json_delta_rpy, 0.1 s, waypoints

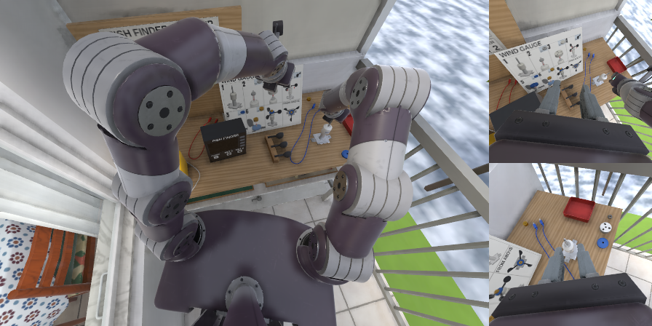R 598 -305 237, 52 -43 -74, -64 -77 0, 28. L 522 -35 435, 67 -19 -72, -27 -96 0, 39. Base. Camera 8 7 809, 49 6 -87, 12 -99 0

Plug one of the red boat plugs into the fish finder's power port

{"right": {"position": {"x": 0.0, "y": 0.0, "z": 0.1}, "rotation": {"roll": -0.1, "pitch": 0.2, "yaw": -0.1}, "grip": 0.30}, "left": {"position": {"x": 25.0, "y": 49.7, "z": -42.6}, "rotation": {"roll": 0.3, "pitch": -2.4, "yaw": 3.4}, "grip": 0.45}, "base": {"forward": 0.1, "left": -0.1, "turn_left": 0.0}}
